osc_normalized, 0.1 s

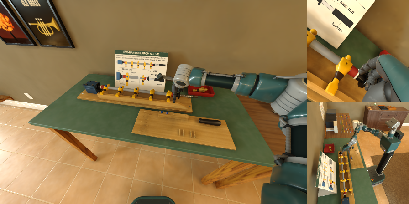R 619 -133 119, 0 0 -100, 99 -17 0, 58, tips 15 -3 124, 15 96 125, 6 43 74, -10 40 66, -22 39 59. Base. Head 0 44. Camera 136 -4 530, 72 0 -70, 0 -100 0

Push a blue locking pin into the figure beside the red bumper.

[-0.040, 0.020, -0.020, 0.000, 0.000, 0.000, 0.14, 0.000, 0.018, -0.024, 0.000, -0.021, -0.031, 0.000, 0.000, 0.000, 0.000, 0.000, 0.000, 0.000, 0.000, 0.000, 0.000, 0.000, 0.000, 0.000, 0.000]
